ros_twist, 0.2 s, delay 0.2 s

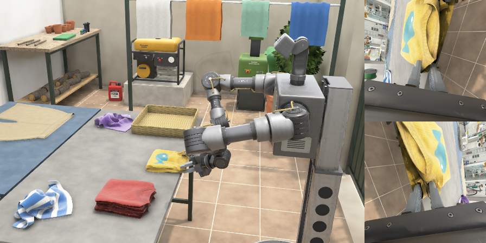R 531 -77 24, 86 21 -46, 47 0 88, 18. L 527 60 23, 86 -21 -46, -47 0 -88, 18. Base. Camera 255 1690 923, 16 -92 -37, -98 -18 1

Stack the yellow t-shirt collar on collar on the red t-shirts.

right_twist: {linear: {x: -0.030, y: -0.003, z: 0.002}, angular: {x: 0.00, y: -0.11, z: 0.00}}
right_gripper: {position: 0.018}
left_twist: {linear: {x: -0.024, y: 0.004, z: 0.003}, angular: {x: 0.00, y: -0.11, z: 0.00}}
left_gripper: {position: 0.018}
cmd_vel: {linear: {x: 0.000, y: 0.000}, angular: {z: 0.00}}
